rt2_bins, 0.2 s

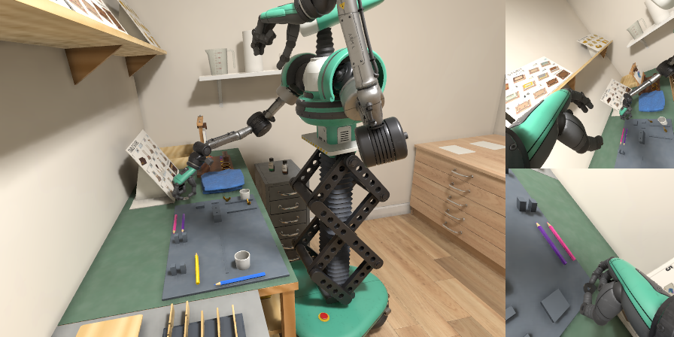R 591 -101 802, 3 1 -100, 92 39 3, 9, tips 18 29 107, 18 63 109, 6 44 65, -10 41 58, -21 41 52. L 300 303 1326, 30 -40 -87, -51 71 -50, 57, tips 15 -11 124, 23 -83 126, 6 -82 126, -10 -40 66, -21 -39 59. Base. Camera 488 1039 1315, -16 -93 -34, -98 19 -8

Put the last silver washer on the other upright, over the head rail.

0 128 128 133 128 128 128 255 128 128 128 128 128 128 128 128 128 128 128 128 128 128 128 128 128 128 128 128 128 104 128 128 128 128 128 128 128 128 128 128 128 128 128 128 128 128 128 128
